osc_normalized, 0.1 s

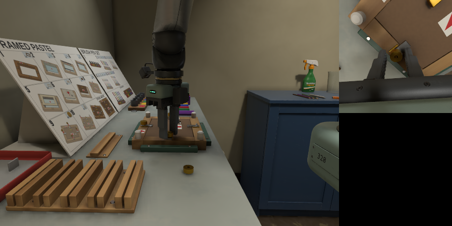R 406 -199 44, 0 0 -100, -60 -80 0, 30. Base. Camera 392 326 219, 2 -97 -23, -100 -2 0

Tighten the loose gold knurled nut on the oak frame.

[0.000, 0.000, 0.000, 0.000, 0.000, 0.000, 0.45, 0.000, 0.000, 0.000]
